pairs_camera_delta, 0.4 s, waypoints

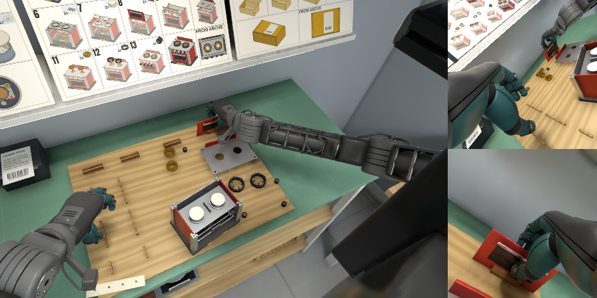R -32 -101 1005, -27 24 93, -39 -91 13, 30, tips 15 24 125, 24 70 125, 7 69 125, -10 40 66. L -253 149 604, -6 39 92, -13 91 -40, 46, tips 15 -16 125, 24 -77 125, 6 -77 125, -10 -40 66. Base. Camera 798, 9 -61 -79

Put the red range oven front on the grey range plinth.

R: position x=+0 y=+0 z=+0 grip=-17 thumb thumb_x=+0 thumb_y=+10 thumb_z=+0 index index_x=-1 index_y=-9 index_z=+0 middle middle_x=+0 middle_y=-9 middle_z=+0 ring ring_x=+0 ring_y=+0 ring_z=+0 | L: position x=+0 y=+0 z=+0 grip=+1 thumb thumb_x=+0 thumb_y=+0 thumb_z=+0 index index_x=+0 index_y=+0 index_z=+0 middle middle_x=+0 middle_y=+0 middle_z=+0 ring ring_x=+0 ring_y=+0 ring_z=+0 | base forward=+0 left=+0 turn_left=+0.0
